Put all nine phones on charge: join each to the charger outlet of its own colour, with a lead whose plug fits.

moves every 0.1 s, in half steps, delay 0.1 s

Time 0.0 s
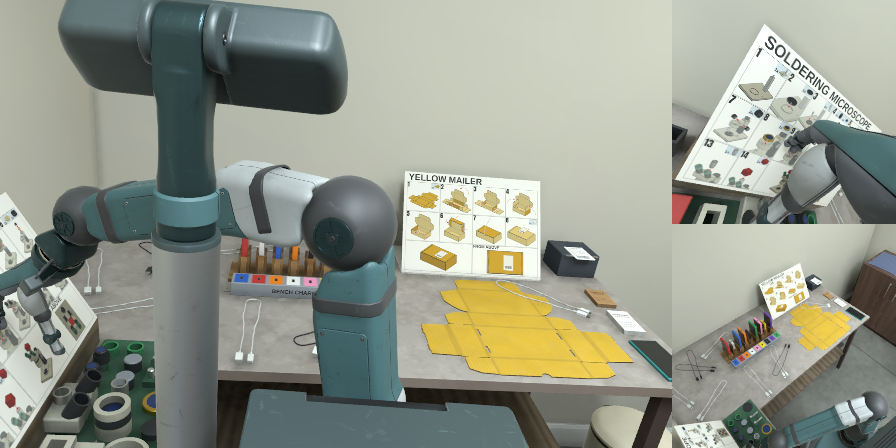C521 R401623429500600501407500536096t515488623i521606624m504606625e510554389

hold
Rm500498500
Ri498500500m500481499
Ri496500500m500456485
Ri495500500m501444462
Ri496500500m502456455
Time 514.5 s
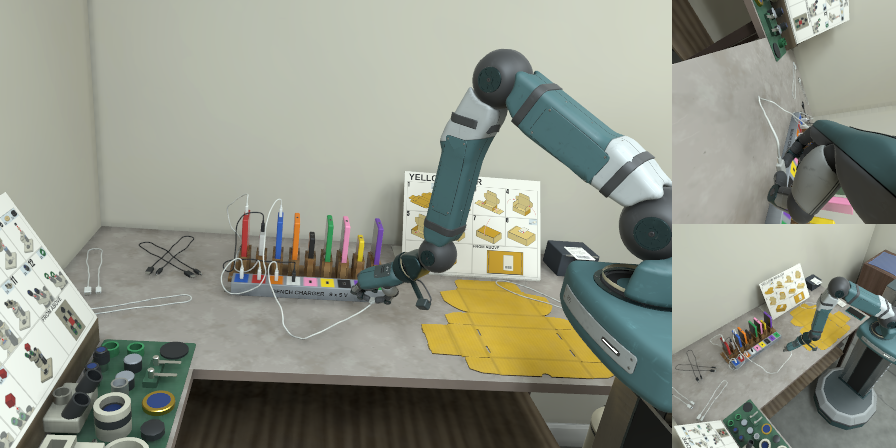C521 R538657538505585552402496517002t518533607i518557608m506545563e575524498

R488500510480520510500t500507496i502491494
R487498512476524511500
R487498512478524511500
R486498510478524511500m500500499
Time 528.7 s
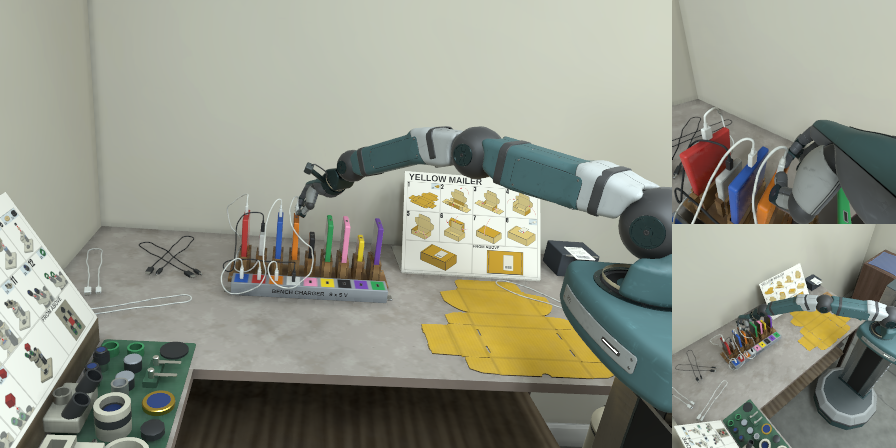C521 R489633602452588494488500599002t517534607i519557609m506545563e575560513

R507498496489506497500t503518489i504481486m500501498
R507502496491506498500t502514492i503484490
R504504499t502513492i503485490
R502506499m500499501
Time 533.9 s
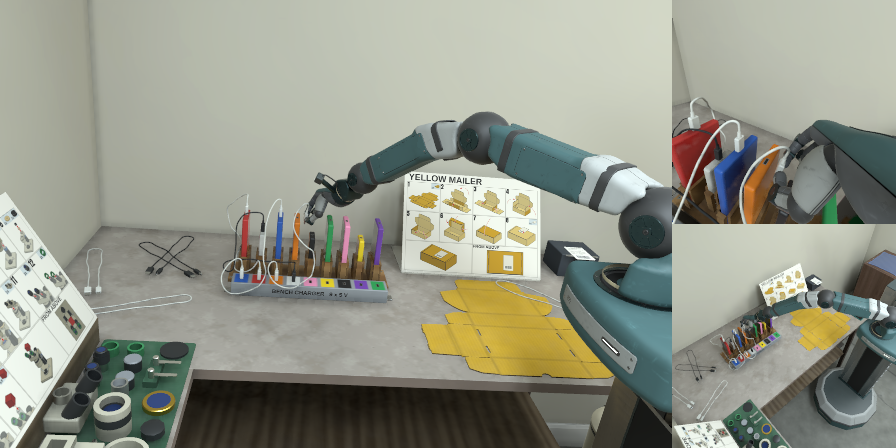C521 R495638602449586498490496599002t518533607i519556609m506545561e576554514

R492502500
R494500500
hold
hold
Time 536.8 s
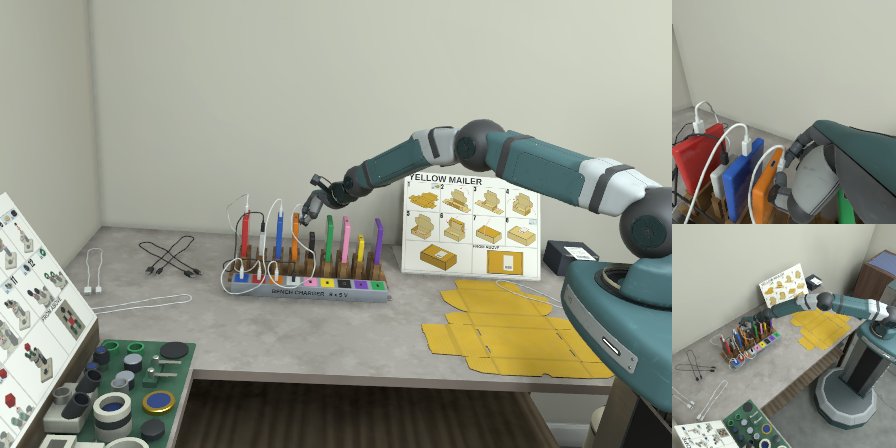C521 R492638602445584499492496600002t518533607i518557608m506545563e575557513

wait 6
Rt502508496i502491495
Rt503516491i503484490m500500502
R496500499t504524485i505477484
R496498499t504526483i505476482m500500501
R504496499499500498500m500500499
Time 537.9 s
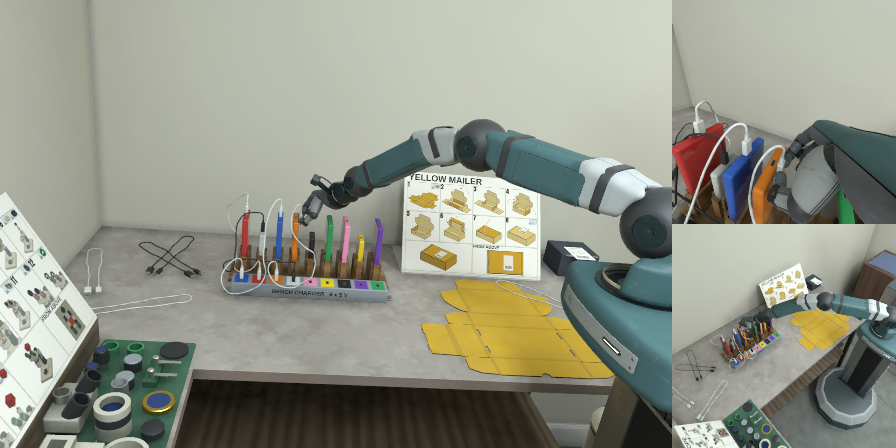C521 R492638602445584499492496600002t518533607i519556608m506545564e575557513

R512490499
R511474501
R505460503499498496500t503523485i505479484m500501498
R499468502494500493500t502519488i504482488m500501498
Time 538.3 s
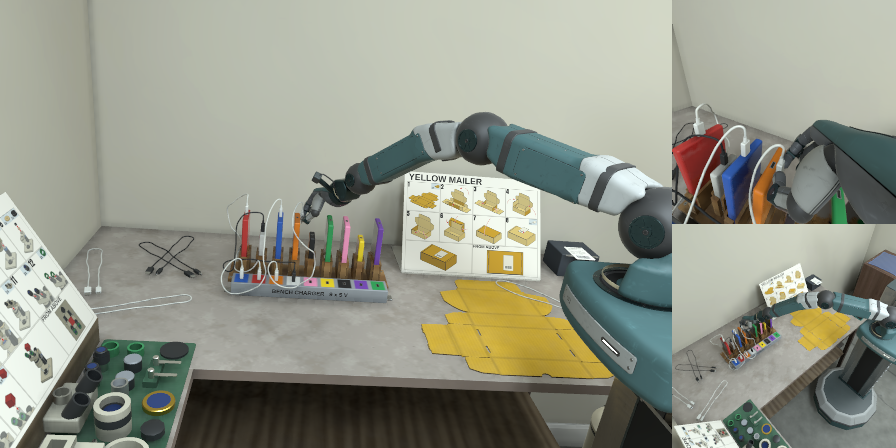C521 R493635601446584499492496600002t519533608i519556609m506545564e576552513

R494484500490502495500t501515491i503486491m500501498
R495496497493502496500t501513492i503487492
hold
R499498498
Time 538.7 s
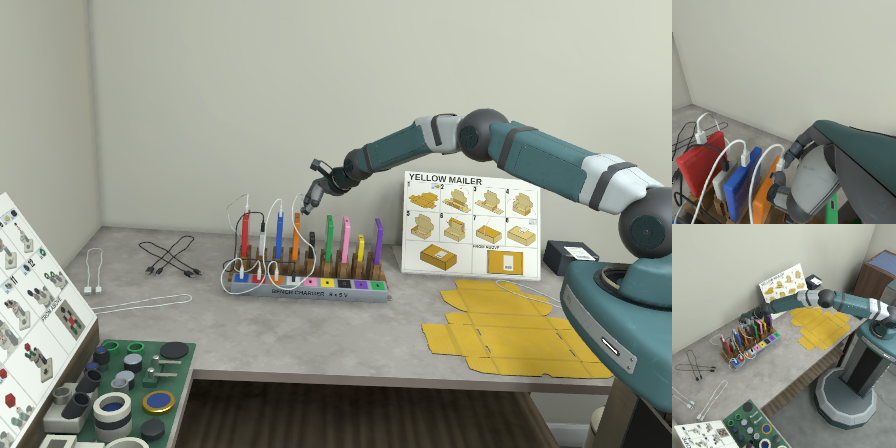C521 R493631601449586495492501600003t519533608i518556609m506546561e576552513

R499500498500500500500m500499501
R498500501499500498500
R493502504494498493500t501515491i503486491
R487504506491496490500
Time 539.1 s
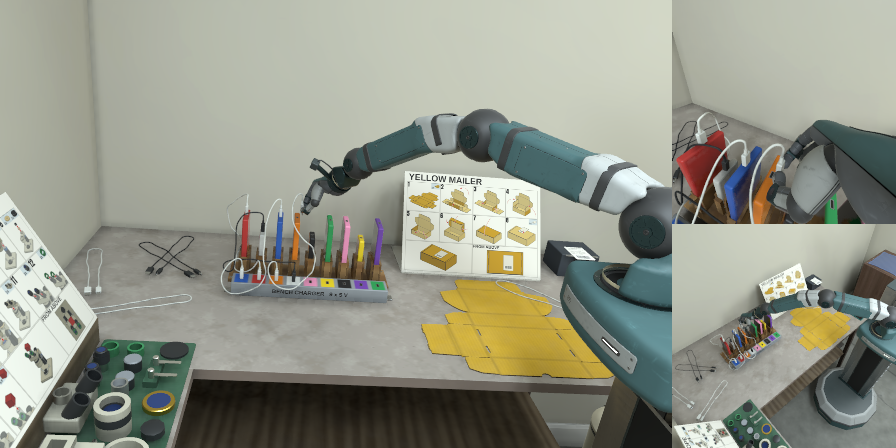C521 R493631601449586494492502600002t519533607i518556609m506545562e576552513

R487506504491498490500
R490504501492500494500
hold
hold
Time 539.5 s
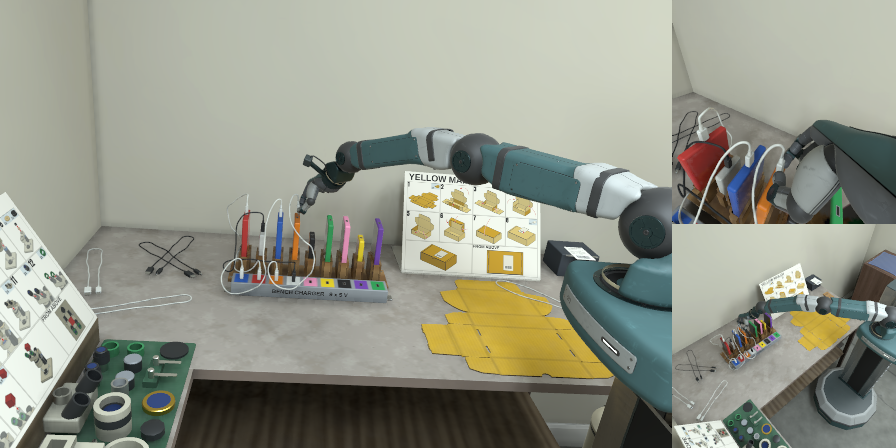C521 R490632602455588488491509599002t519533607i519556609m506545562e575565513

R500500500
hold
hold
R500504500
R500508500
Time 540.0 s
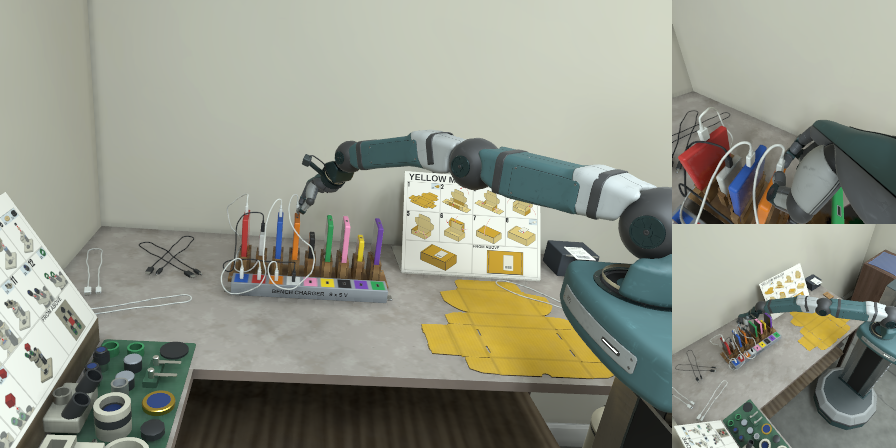C521 R490632602455588487491510599002t519533607i519556609m506545562e575566513

R500510500
R500508500
Rt501516491i503485490
Rt501519489i503483488
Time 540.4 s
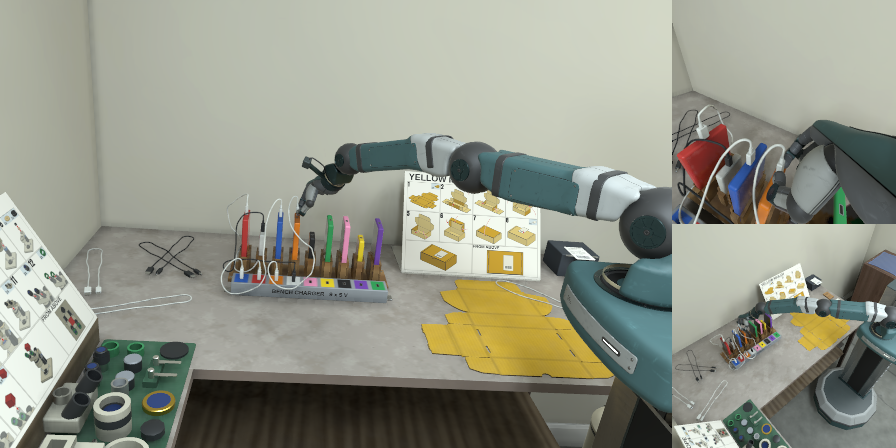C521 R490633602455588488491509599002t519533607i519556609m506545562e575568513

R500506500t501521487i504480486
Rt502524484i505478483
Rt502526482i505476481
Rt503528480i506475479
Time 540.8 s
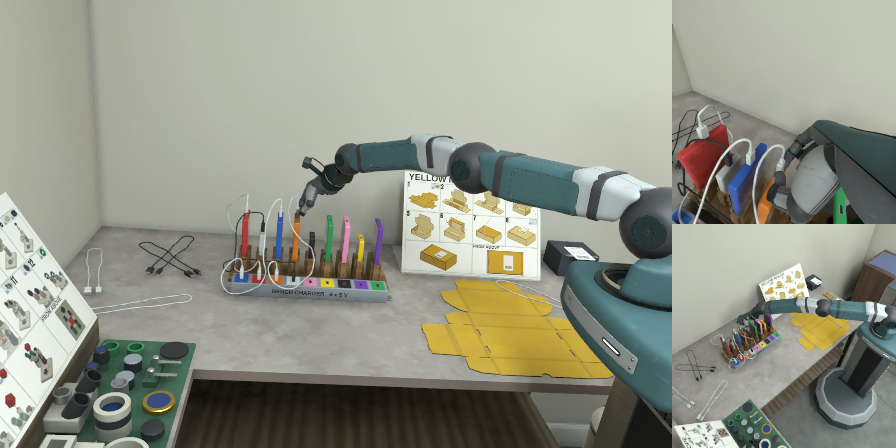C521 R490633602455588488491509599002t519533607i519556609m506545562e575568513

R500506500502498499500
R501506502t503528479
R501506502501500502500
hold
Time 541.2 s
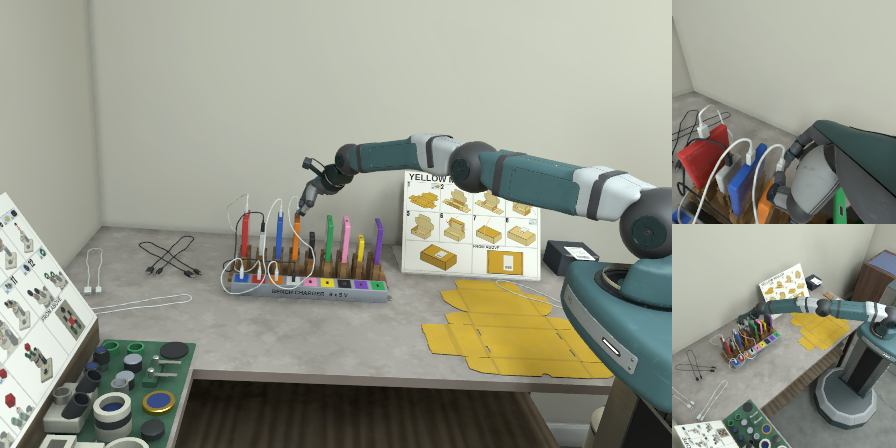C521 R490633602455589488490508599002t519533608i519556609m506545562e575567513

R501506502500500500500
hold
hold
R501506502501500502500
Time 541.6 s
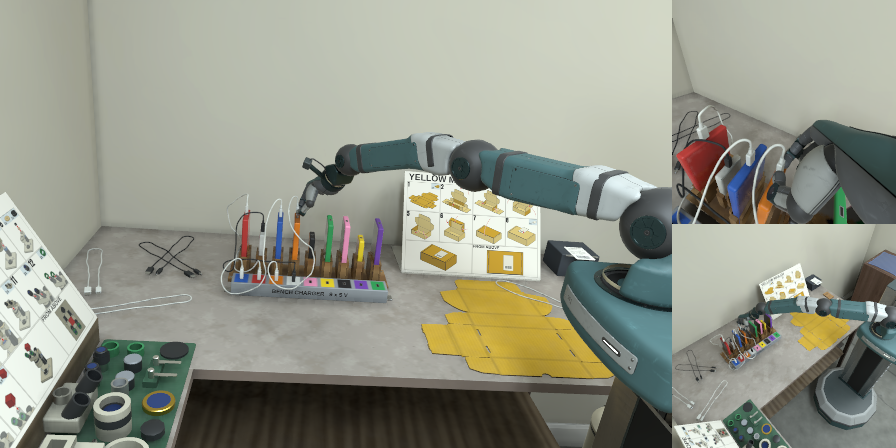C521 R490633602455588489490508599002t519533608i518556609m506545562e575567513

R501506502502500501500
hold
hold
hold
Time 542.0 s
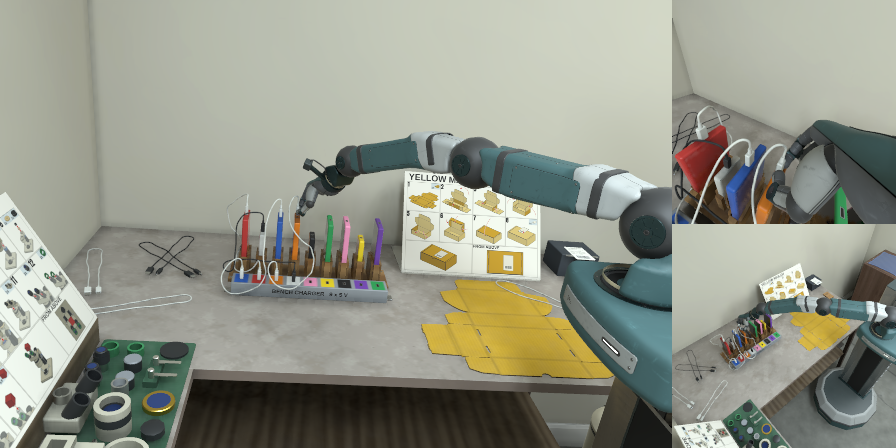C521 R490633602454588490490506599002t520533608i518556609m506545562e575565513

R501504502502500501500
hold
hold
R501504502
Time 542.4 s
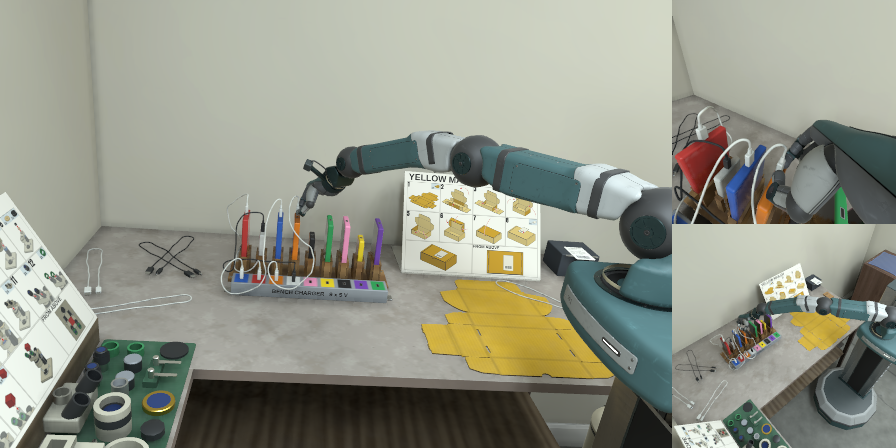C521 R490633603453588491490505599002t520533608i518556609m506545562e575564513

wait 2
R500504500505498503500t501528478i506474478
R499506498509496503500
R499506496512496505500
R497506497512496505500i506473477
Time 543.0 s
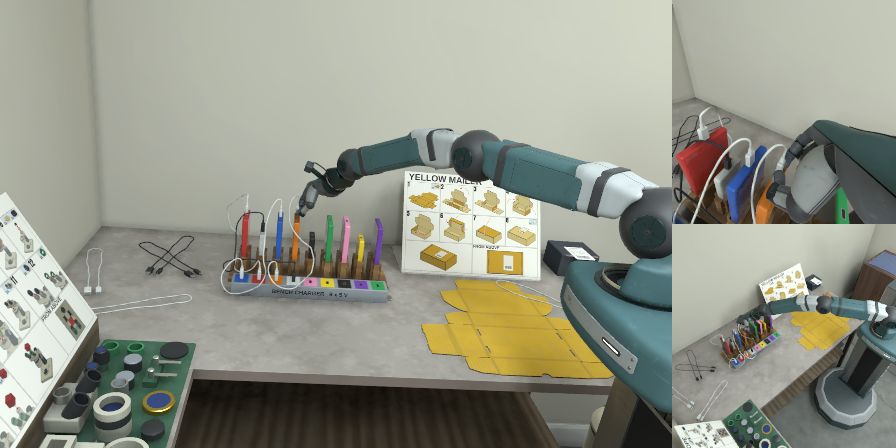C521 R490633602452588493489501599002t520534608i519556609m506545562e575561513

R497508497506496500500
R497508497503496497500
R499512498501500502500
R499514498498506507500
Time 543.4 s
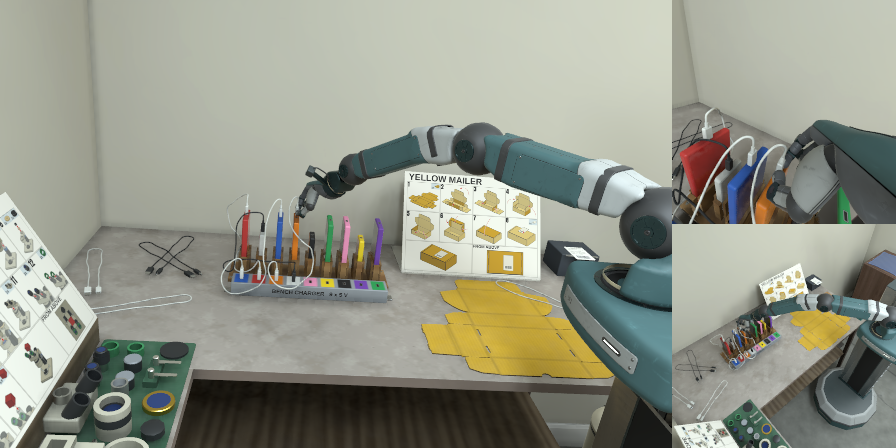C521 R489633602451587497486495599002t520534607i519556609m506545562e575558513

R499516498497504503500
R499518498499498496500
R497520497
R497522497499498496500
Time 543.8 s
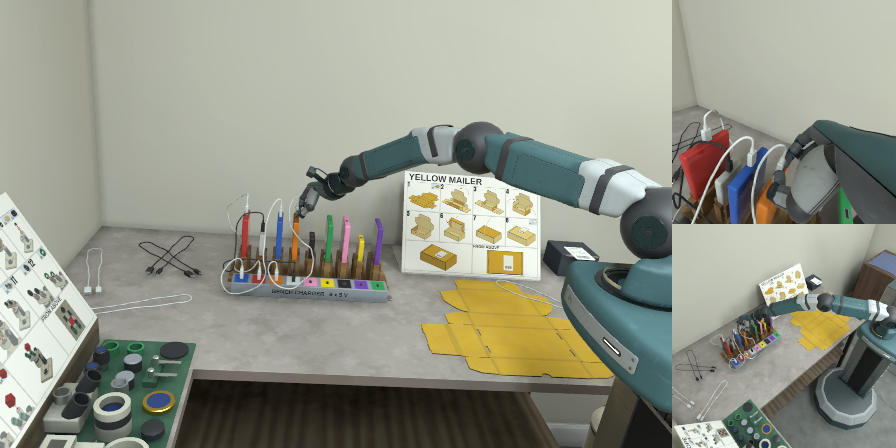C521 R489633602449586498487495599002t520534607i519556609m506545562e575558513

R497524497
hold
R498524499
hold
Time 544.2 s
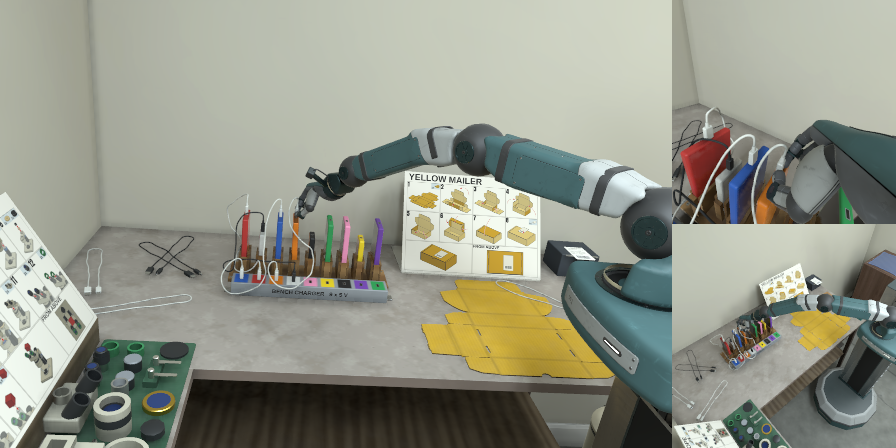C521 R489634602450586498486495599002t520534607i519557609m506545562e575559513

hold
hold
R497526497
R495528497499498496500
R495530497498496494500
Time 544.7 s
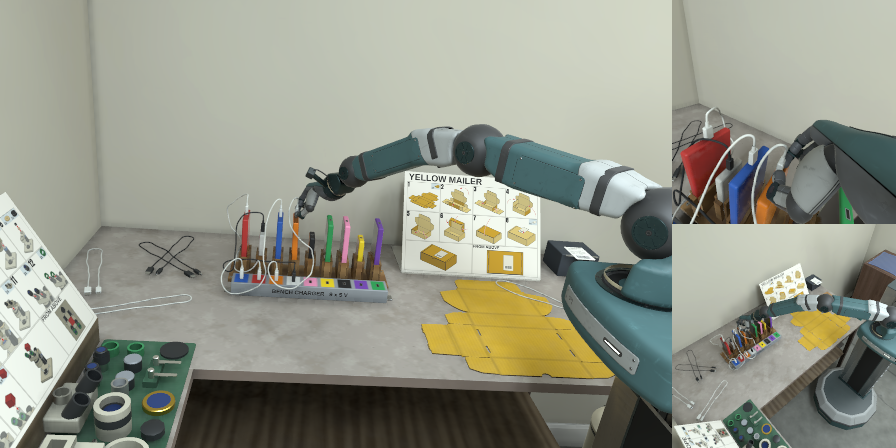C521 R489634602450586498486495599002t520534607i519557609m506545562e575559513

R495530497
R495532497
R495534497498500499500
hold
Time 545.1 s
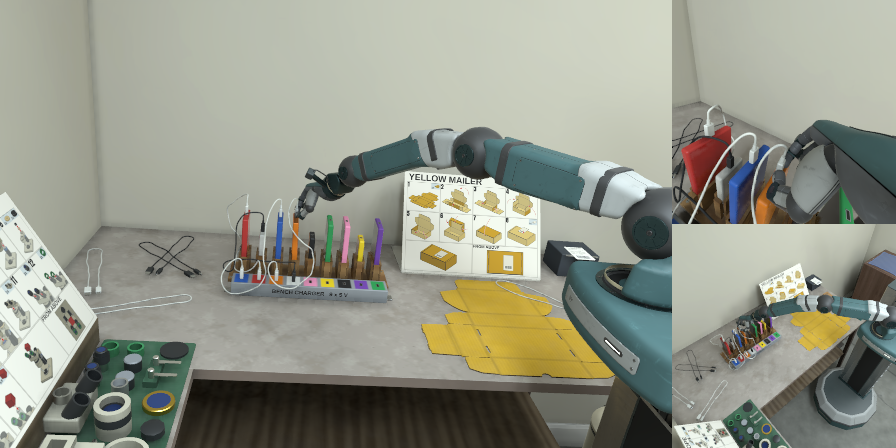C521 R489635602451587497485495599002t520534607i519557609m506545562e574561513

hold
hold
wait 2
R499510498
R502500499499500498500t501523485i504478484
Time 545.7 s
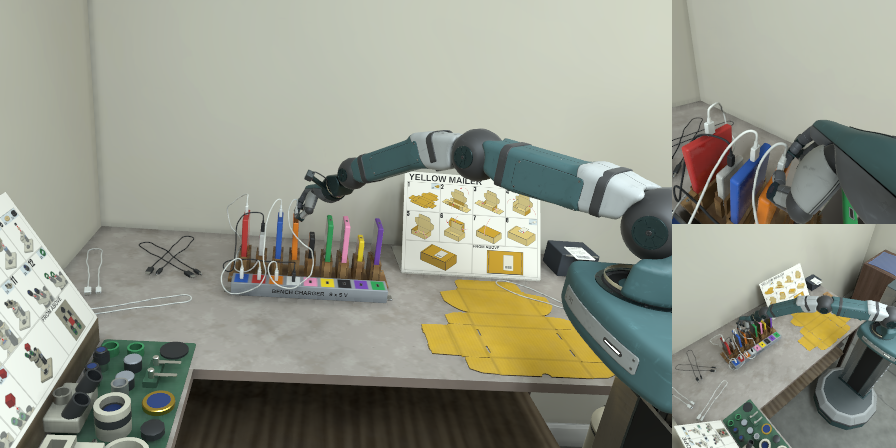C521 R489636602451587497485495599002t520534607i519557609m506545562e574561513

R502498499500500500500t500508496i501491496
Rt500499500i500501500
Rt500497500i500503500
Rt500495499i500506499
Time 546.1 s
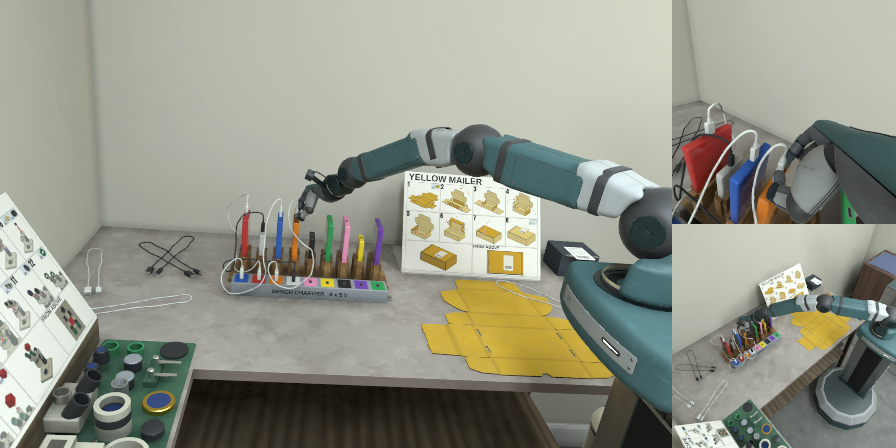C521 R489635602451587497485495599002t520533608i518556609m506545562e575559513

Rt498489499i499513498m500499505
Ri499510499m500498507
Rt498497499i499506499m500498508
R502494499t499502500i499500500m500500506
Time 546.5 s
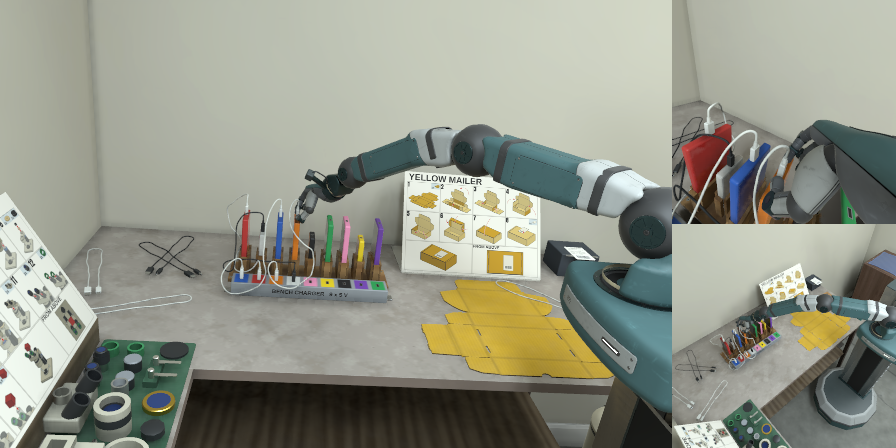C521 R489635602451587497485495599017t518524607i518567608m506544566e575559513

R512466499500502500500m500501505
R526438496i500499500
R530428481t500501500m500500502
R527432463m500500501
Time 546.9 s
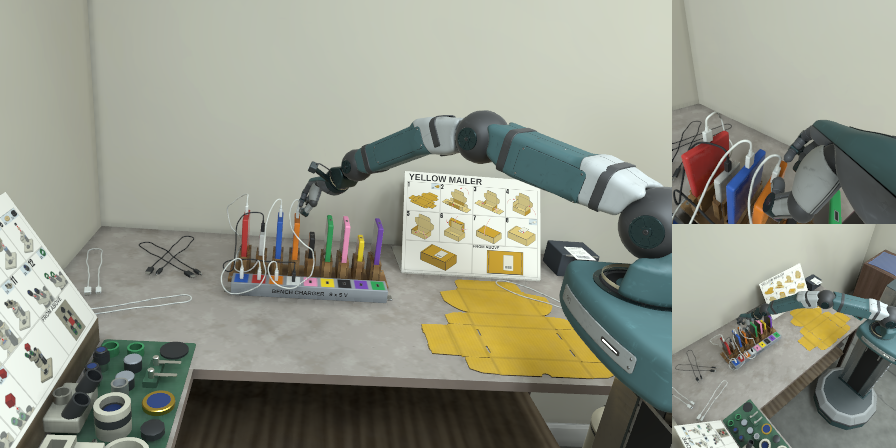C521 R492628602451587498486495599015t517525607i517568608m506544573e576550512

R520440446500498500500m500500501
R517448443499496498500
R510470462
hold
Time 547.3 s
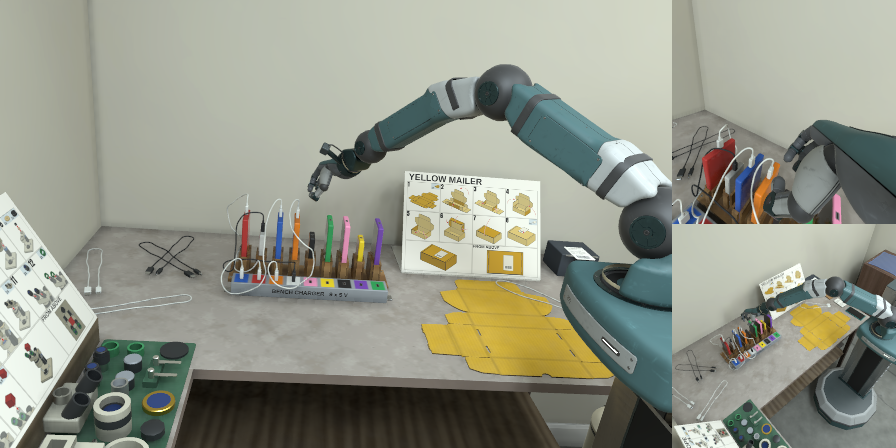C521 R497615592451587497485494599014t517526607i517568608m506544574e580529506

R498502499
hold
R505502494t499498500i499502500
R531516476
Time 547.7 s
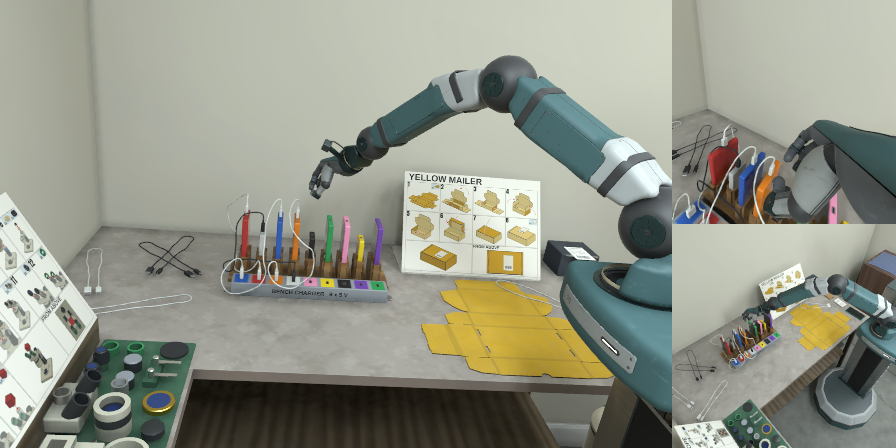C521 R497614590452587497484495599014t517526607i517568608m506544574e580527505

R558532458501500498500i500502500
R572538447t500499500
R573540445501500498500
R572542446501500498500
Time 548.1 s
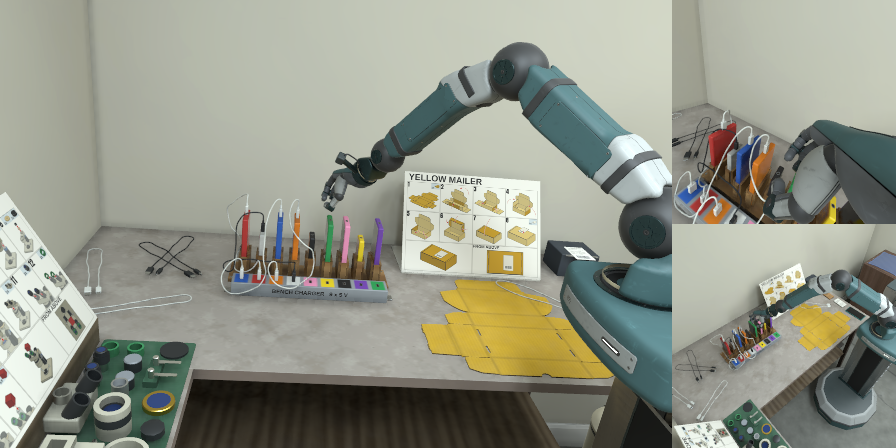C521 R508619582452588498484494599017t517524607i517570608m506544574e584520503

R571542444501500498500
R571540444501500498500
R570540442501500496500
R568540442501500496500
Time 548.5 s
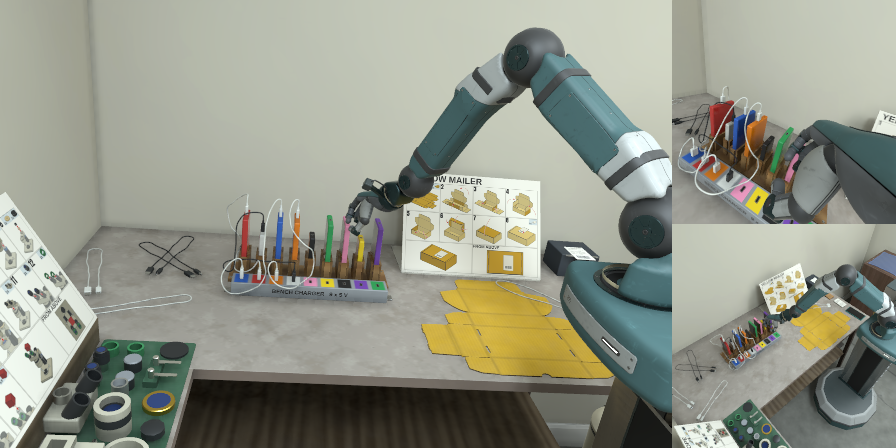C521 R524628570454589500485492599017t517524607i517570608m506544574e587514501

R568542442
R568542440501500498500
R568540440501500498500
R566540441501500498500
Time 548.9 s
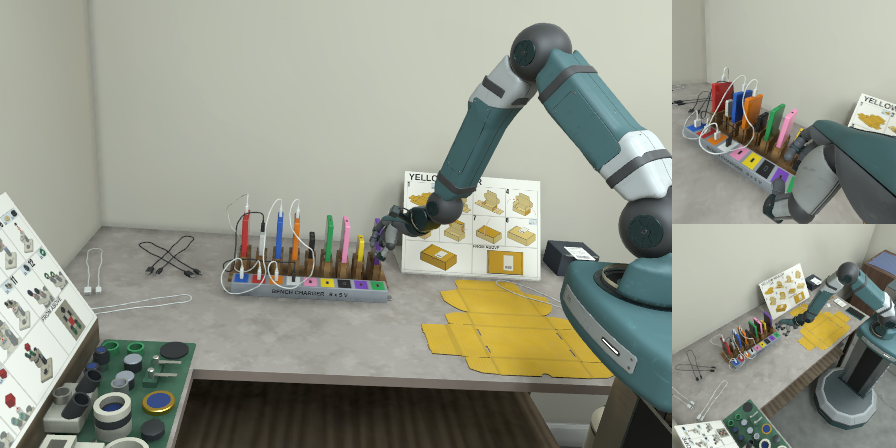C521 R539637557456590501485491598017t517524607i517570608m506544574e590513501

R560538443501500496500
R537524464
R511508488
hold
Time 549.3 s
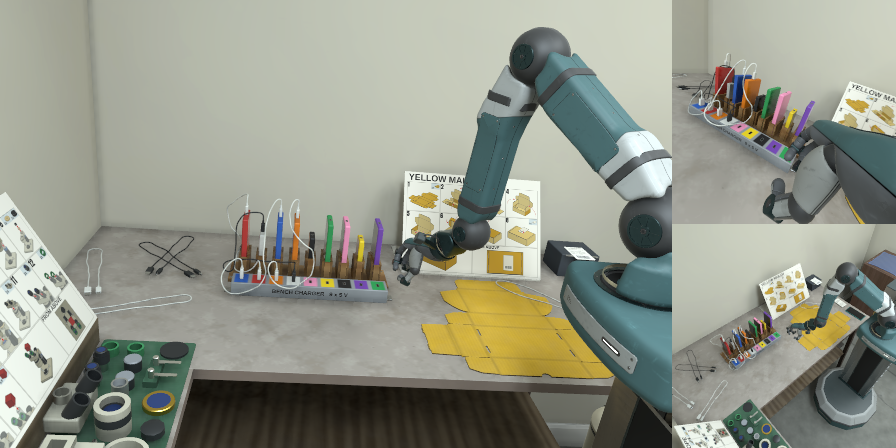C521 R551645545458591502485491598017t517524607i517570608m506544574e590515503

hold
R500500500
hold
B506500500
B515500500
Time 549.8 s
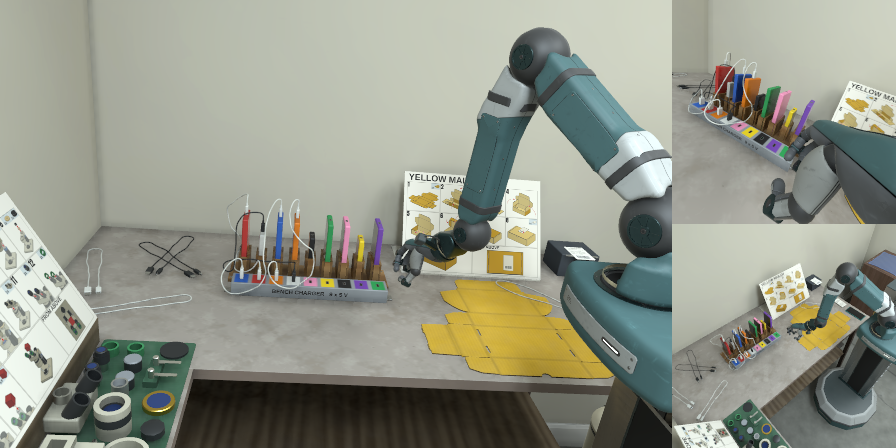C521 R551645545458591502485491598017t517524607i517570608m506544574e590515503

B527500500
B537500500
B546500500
B553500500
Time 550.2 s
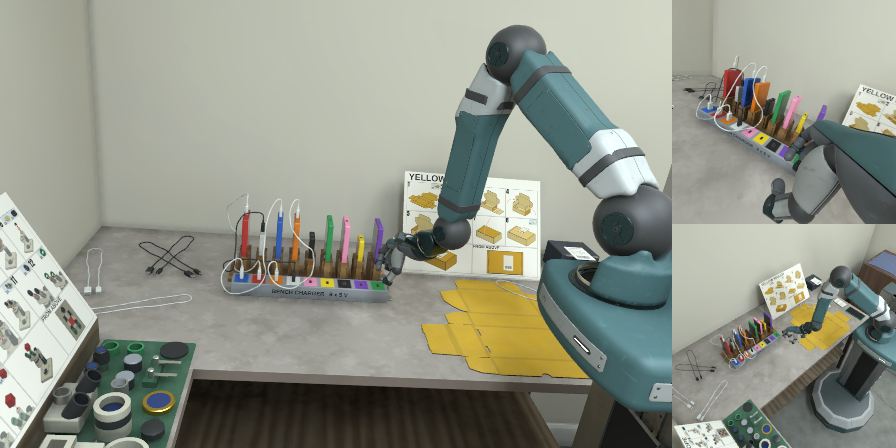C521 R538645545458591502485491598017t517524607i517570608m506544574e579515503

B559500500
B563500501
B565500501
B566500500
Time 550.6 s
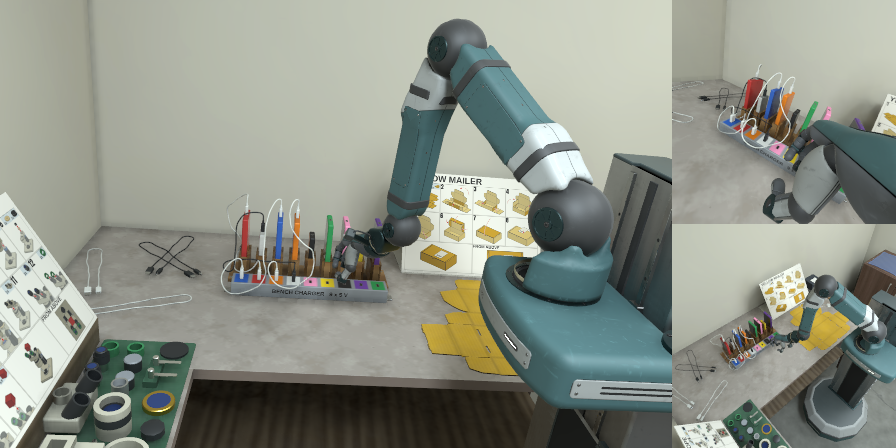C521 R512645543458591502485491598017t517524607i517570608m506544574e554515501

B565500500
B561500500
B555500500
B549500500
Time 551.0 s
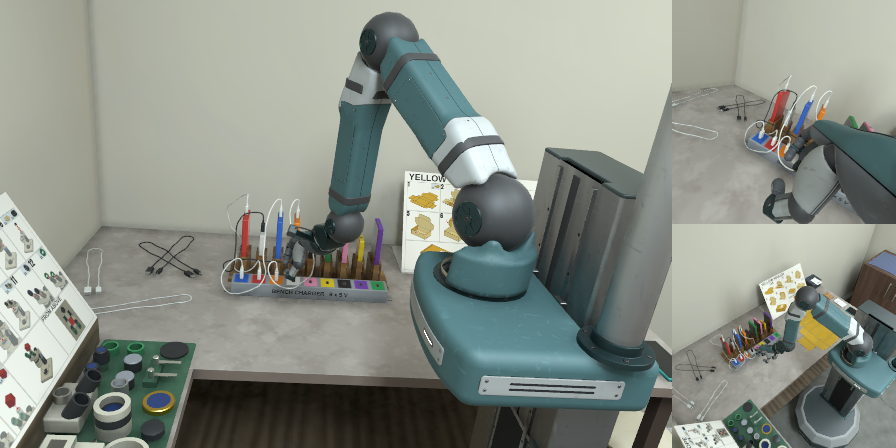C521 R484645541458591502485491598017t517524607i517570608m506544574e526515500

B541500500
B532500500
B521500500
B510500500
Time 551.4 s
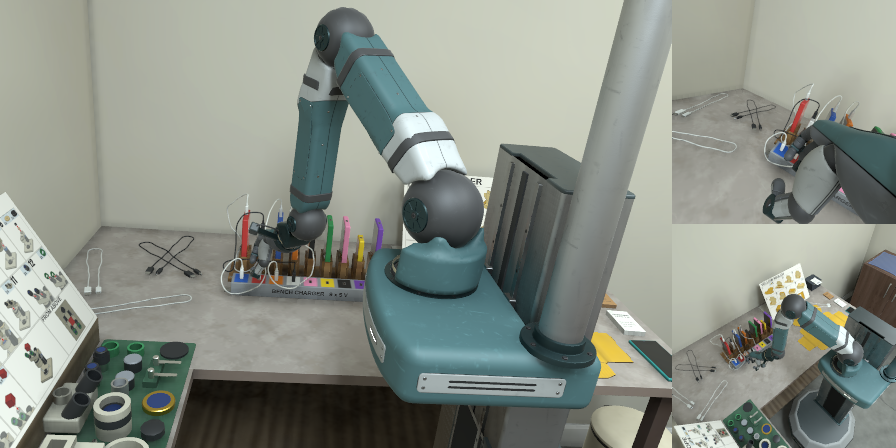C521 R467645540458591502485491598017t517524607i517570608m506544574e507515499

hold
hold
hold
hold
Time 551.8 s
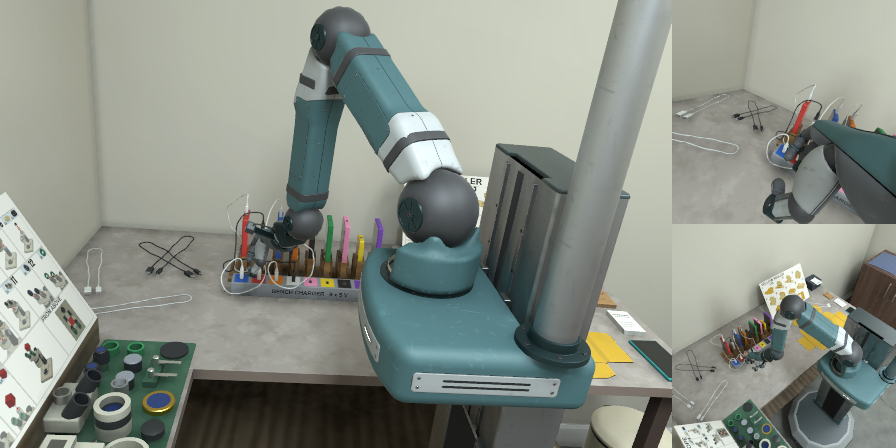C521 R466645540458591502485491598017t517524607i517570608m506544574e505515498

R472506533499502502500
R447512568497504505500
R438514581498504507500
R438514581500506506500
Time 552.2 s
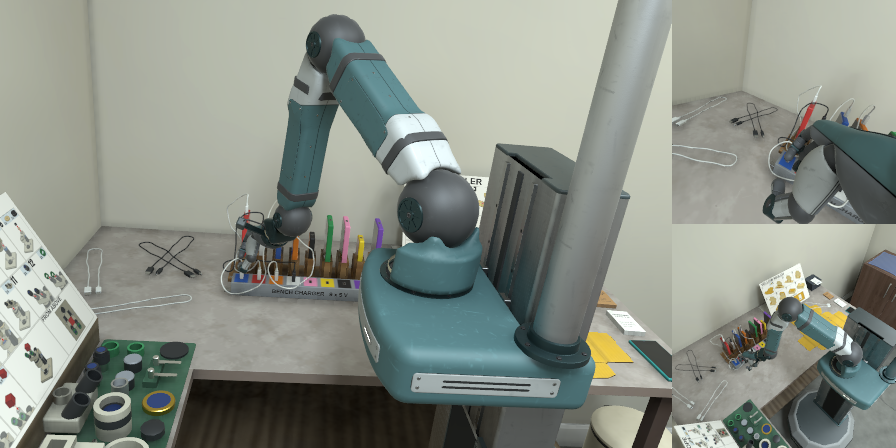C521 R458647550456590502487492599017t517524607i517570608m506544574e503518500

R440512580500506506500
R440512580498506507500
R438514581498506507500
R438514581500506506500
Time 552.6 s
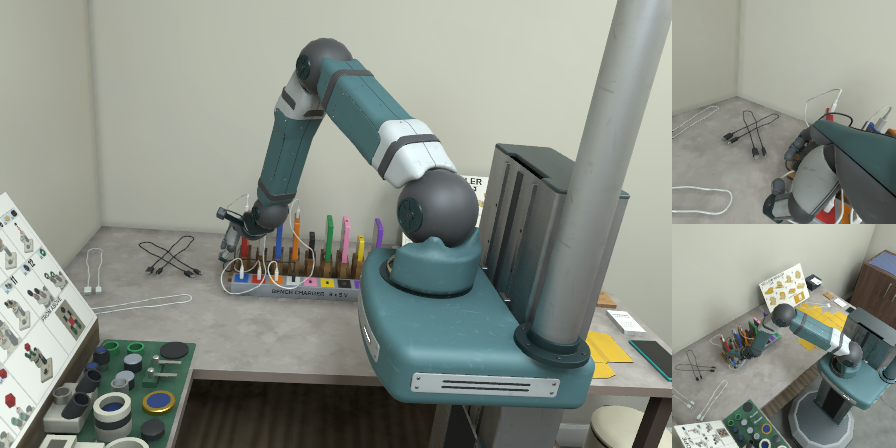C521 R445650567451587502491493599017t517524607i517570608m506544574e500528505

R440512580500504506500
R440512580500506506500
R441514582498506509500
R443516582498506509500
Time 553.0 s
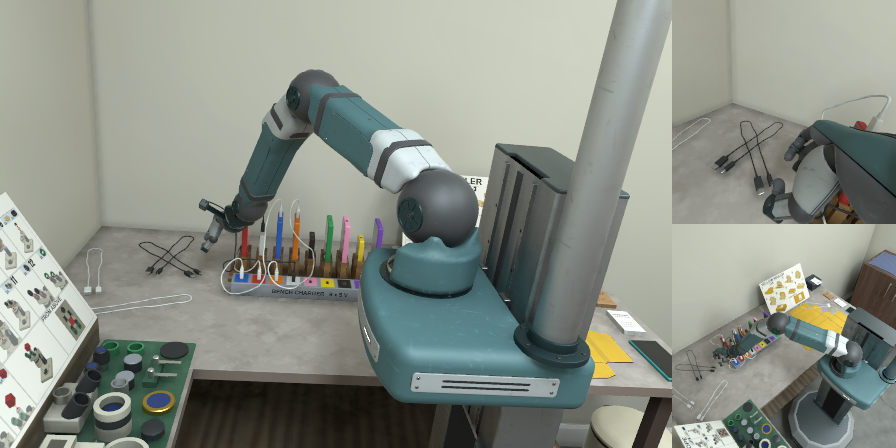C521 R431652585447585502495494600017t517524607i517570608m506544574e496541509

R443520577500506506500
R450524571500506506500
R470536546500506506500
R489544520500504506500
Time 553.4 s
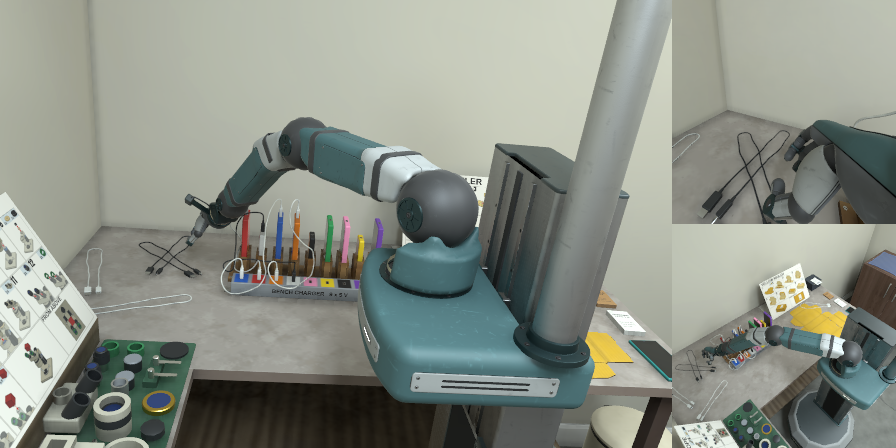C521 R419657600444582503499496600017t517524607i517570608m506544574e494563512

R500530506
R503510503501502502500
hold
R500500500
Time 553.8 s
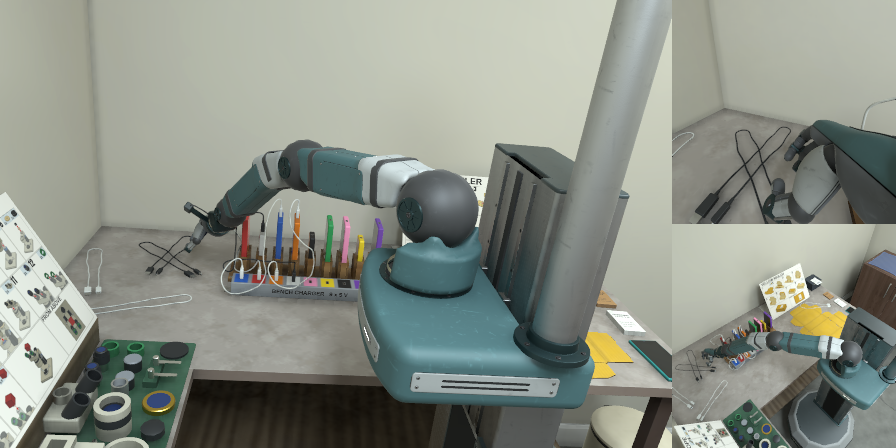C521 R418662602442581504501496600017t517524607i517570608m506544574e494574512

R501504496
R502528472501496498500
R504552451502492493500
R506554450502490493500
